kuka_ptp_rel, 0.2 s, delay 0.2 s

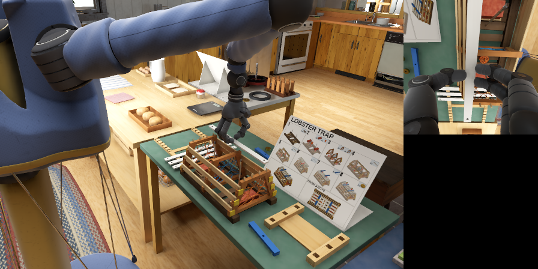R joints 111 30 -123 118 -62 5 -15, 661 -135 977, 0 0 -100, -99 -16 0, 15, tips 0 -20 159, 15 17 160, -15 17 160. Torso joints 775. Camera 95 -1127 1575, 35 82 -45, 92 -39 1

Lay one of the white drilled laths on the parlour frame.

PTP_REL {A1 -0.10, A2 0.29, A3 0.03, A4 -0.06, A5 0.25, A6 0.14, A7 -0.53}
GRIP(0.0)
